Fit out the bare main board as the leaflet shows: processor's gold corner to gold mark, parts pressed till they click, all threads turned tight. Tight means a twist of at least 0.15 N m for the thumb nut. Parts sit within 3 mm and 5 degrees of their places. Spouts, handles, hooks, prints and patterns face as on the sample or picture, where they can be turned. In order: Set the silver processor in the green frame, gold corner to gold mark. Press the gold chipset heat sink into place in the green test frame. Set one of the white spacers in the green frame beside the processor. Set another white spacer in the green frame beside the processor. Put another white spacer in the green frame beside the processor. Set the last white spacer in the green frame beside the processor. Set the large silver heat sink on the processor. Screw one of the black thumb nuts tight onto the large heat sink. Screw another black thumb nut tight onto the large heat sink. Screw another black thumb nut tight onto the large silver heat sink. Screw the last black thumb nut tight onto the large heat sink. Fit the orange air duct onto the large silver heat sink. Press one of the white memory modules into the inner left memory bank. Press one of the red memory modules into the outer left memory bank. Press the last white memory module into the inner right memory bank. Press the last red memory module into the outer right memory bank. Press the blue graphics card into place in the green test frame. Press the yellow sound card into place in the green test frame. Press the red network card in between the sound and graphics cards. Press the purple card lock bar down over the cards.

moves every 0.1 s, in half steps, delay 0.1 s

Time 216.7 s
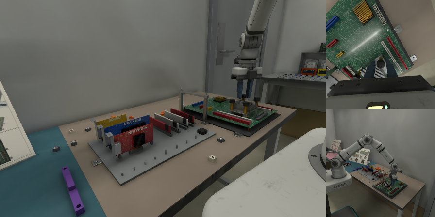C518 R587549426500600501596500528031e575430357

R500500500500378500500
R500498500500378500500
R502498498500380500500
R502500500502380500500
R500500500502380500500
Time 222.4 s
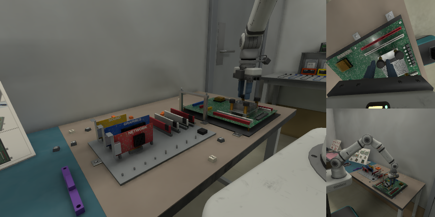C518 R587549426500600501528501404030e575430357

R500500500500380500500
R500500500500380500500
R500500498500378500500
R500500498500378500500
R500498500500380500500
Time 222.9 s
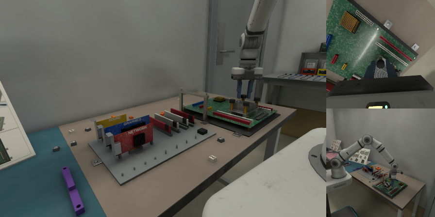C518 R587549426500600501600500495030e575430357

R500498500500380500500
R500500500500380500500
R500500500500380500500
R502500500500378500500
R500500500500378500500
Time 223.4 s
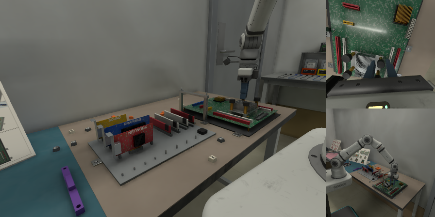C518 R587549426500600501548499588030e575430357

R500500500500380500500
R500500500502380500500
R500500500502380500500
R500498500500380500500
R500498500500388500470
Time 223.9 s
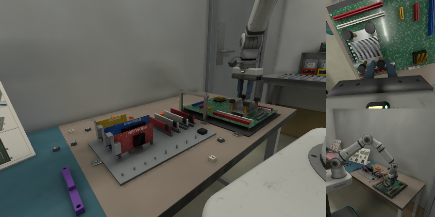C518 R587550426500600501451499587030e575430357

R500500500500428500500
hold
R500500498500496500500
hold
hold
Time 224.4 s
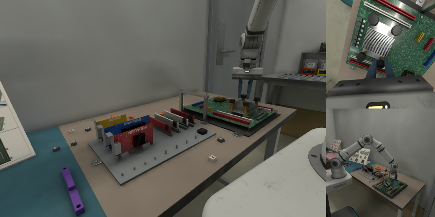C518 R587549426500600501408500539022e575430357

R500500498500550500500
R500500500500600500500
R500500498500620500500
R500500498500622500500
R500500498500622500500
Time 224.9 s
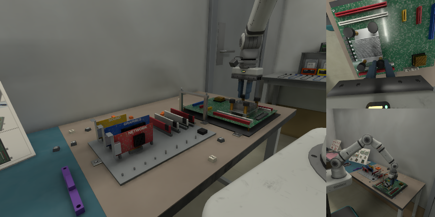C518 R587549426500600501454499589022e575430357

R500500498500620502500
R500500498500620502500
R500500498500620502500
R500500498500622502500
R500500498500622502500
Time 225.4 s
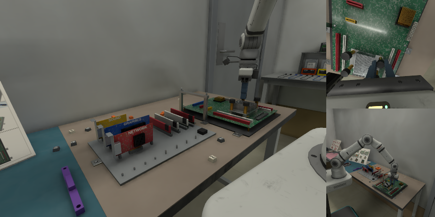C518 R587549426500600501560499580022e575430357

R500500498500620502500
R500500498500620502500
R500500498500620502500
R500500498500622502500
R500500498500622502500
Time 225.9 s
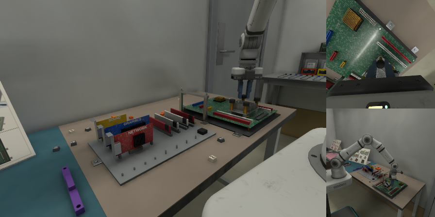C518 R587549426500600501598500480022e575430357

R500500498500620502500
R500500498500620502500
R500500498500622502500
R500500498500622502500
R500500498500620500500
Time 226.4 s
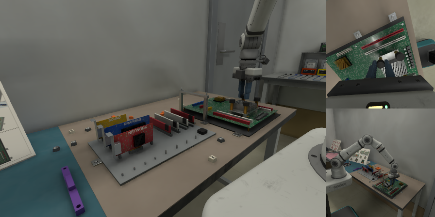C518 R587549426500600501535501406022e575430357

R500500498500620500500
R500500498500620500500
R500500498500622500500
R500500498500622500500
R500500498500620500500
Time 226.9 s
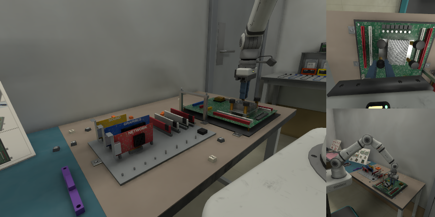C518 R587550426500600501423500437022e575430357

R500500500500612500510
R500500500500570500508
R500500500500526500500
hold
R500500500500492500500
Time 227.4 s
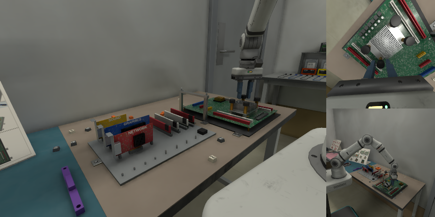C518 R587550426500600501400500497030e575430357

R500498500500450500500
R500498500500406500500
R500500500500386500500
R500500500502384500500
R500500500502382500500
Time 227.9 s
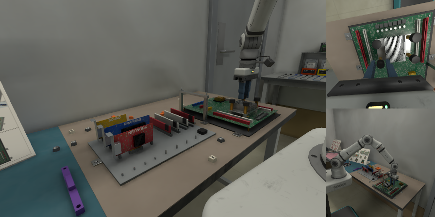C518 R587550426500600501425501434030e575430357

R500498498500382500500
R500500500500382500500
R500500500500382500500
R502500500500382500500
R500500500500382500500
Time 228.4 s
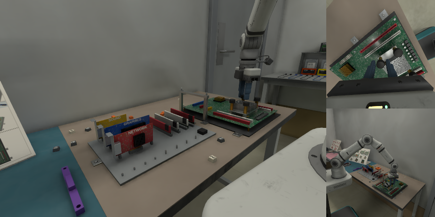C518 R587550426500600501524501403030e575430357

R500500500500382500500
R500500500500382500500
R500498500500382500500
R500498498500382500500
R500500498500382500500
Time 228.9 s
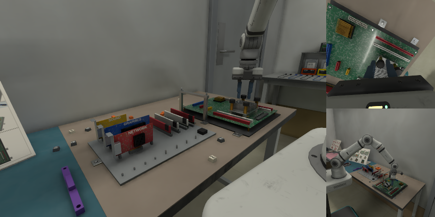C518 R587550426500600501597500477030e575430357

R500500500500382500500
R500500500502382500500
R500500500502382500500
R500500500500382500500
R500500500500382500500
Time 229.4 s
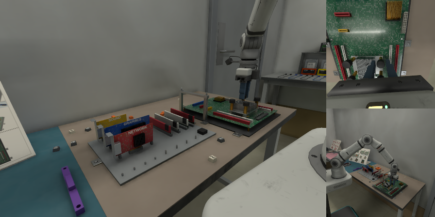C518 R587550426500600501572499569030e575430357

R500500500500382500500
R500498500502382500500
R500498500502382500500
R500500500500390500470
R500500500500432498500
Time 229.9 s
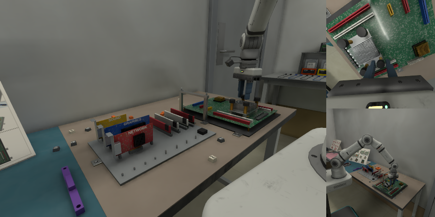C518 R587549426499600501462499592030e575430357

R500500500500476500500
R500498498500496500500
hold
hold
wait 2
R500498498500550500500
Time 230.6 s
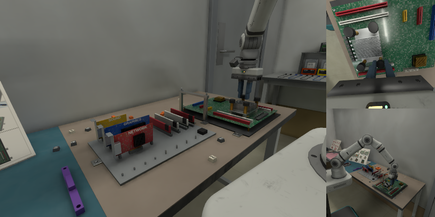C518 R587550426500600501443499582022e575430357

R500498498500598500500
R500498498500618500500
R500498498500620500500
R500498498500620500500
R500498498500620500500
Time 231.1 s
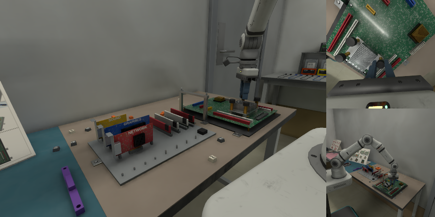C518 R587550426500600501519499598022e575430357

R500498498500620500500
R500498498500620500500
R500498498500620500500
R500498498500620500500
R500498498500620502500
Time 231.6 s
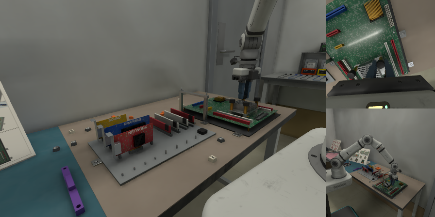C518 R587550426500600501596499527022e575430357

R500498498500620502500
R500498498500620502500
R500498498500620502500
R500498498500620502500
R500498498500620502500
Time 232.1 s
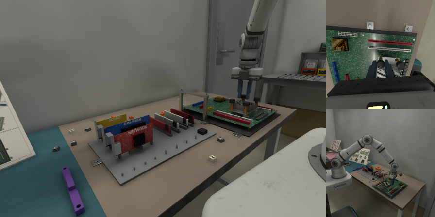C518 R587550426500600501568501426022e575430357

R500498498500620502500
R500498498500620502500
R500498498500620502500
R500498498500620502500
R500498498500620502500
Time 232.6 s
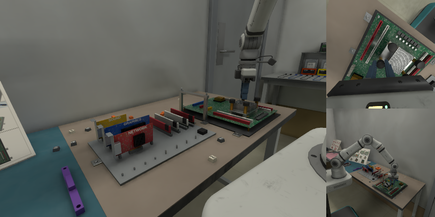C518 R587550426500600501475501403022e575430357

R500498498500612502500
R500498500500578502500
R500498500500542500500
R500498500500520500500
hold
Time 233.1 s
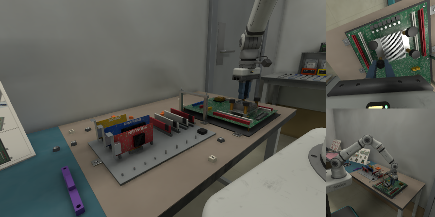C518 R587550426500600501410500457022e575430357

hold
R500498500500504500510
R500498500500504500506
R500500498500502500500
hold
